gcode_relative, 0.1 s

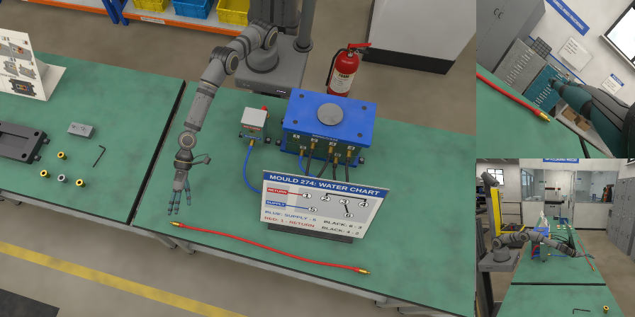R 765 -120 75, 45 11 -89, 89 -11 43, 31, tips 57 74 73, 27 113 88, 5 122 93. Base. Camera 1055 246 1268, -38 -17 -91, -26 96 -7

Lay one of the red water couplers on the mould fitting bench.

G91 G1 X6.7 Y10.8 Z-15.0 A0.0 B-0.7 C-0.2 S17.9
M100 (index) -0.3 -5.3 2.1
M100 (middle) 0.0 -10.6 6.0
